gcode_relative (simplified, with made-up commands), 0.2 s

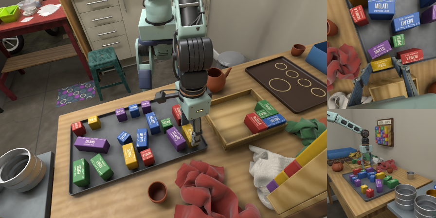R 653 108 860, 0 0 -100, -94 -33 0, 69. Camera 982 67 1352, -65 -7 -75, -2 100 -8

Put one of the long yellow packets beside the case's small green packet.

G91 G1 X0.0 Y0.5 Z18.8 A0.0 B0.0 C0.0 S66.2
